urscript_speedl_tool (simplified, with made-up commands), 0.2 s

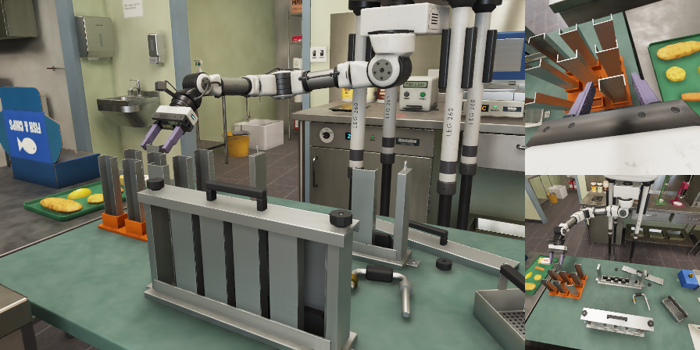R -277 218 1075, -42 63 -66, -85 -1 53, 65. Base. Camera 387, -1 27 96, 100 3 0

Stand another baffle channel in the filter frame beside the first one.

speedl(in_tool([-0.009, -0.003, 0.021, -0.01, 0.00, 0.01]), a=5)
rq_move(104)
set_base([0.000, 0.000, 0.00])
